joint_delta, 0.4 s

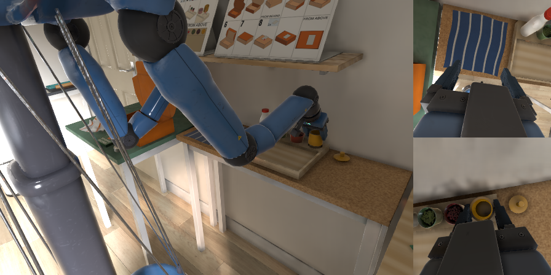R joints 5 26 81 3 -72 -6, 712 -254 77, 57 1 -82, 2 -100 0, 51. L joints -13 8 129 -7 -106 9, 516 145 170, 50 1 -86, 0 -100 -1, 94. Torso joints 670. Base. Camera -181 -608 526, 61 66 -44, 71 -70 -8

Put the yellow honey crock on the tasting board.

R500497488500515499489 B500500500
